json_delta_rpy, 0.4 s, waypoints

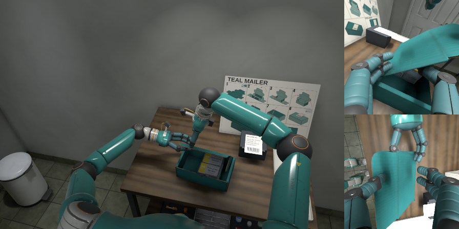R 536 39 1032, 12 24 -96, 99 -7 11, 60, tips 0 -39 145, 12 38 147, -12 38 146. L 582 70 928, 6 -98 -21, -95 -12 28, 38, tips 0 31 145, 12 -24 147, -12 -25 147. Base. Camera -189 -107 1791, 72 23 -65, 26 -96 -6

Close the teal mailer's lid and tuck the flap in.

{"right": {"position": {"x": -7.9, "y": 0.4, "z": -14.3}, "rotation": {"roll": -0.1, "pitch": 0.0, "yaw": 0.1}, "grip": 0.49, "thumb": {"thumb_x": 0.0, "thumb_y": -2.4, "thumb_z": 0.3}, "index": {"index_x": 0.0, "index_y": 0.3, "index_z": 0.0}, "middle": {"middle_x": 0.0, "middle_y": 0.3, "middle_z": 0.0}}, "left": {"position": {"x": 0.0, "y": 0.0, "z": 1.0}, "rotation": {"roll": -0.2, "pitch": 0.4, "yaw": 0.0}, "grip": 0.00, "thumb": {"thumb_x": 0.0, "thumb_y": -23.5, "thumb_z": -7.9}, "index": {"index_x": 0.0, "index_y": 18.4, "index_z": -6.3}, "middle": {"middle_x": 0.0, "middle_y": 18.5, "middle_z": -5.7}}, "base": {"forward": 0.0, "left": 0.2, "turn_left": 0.0}}
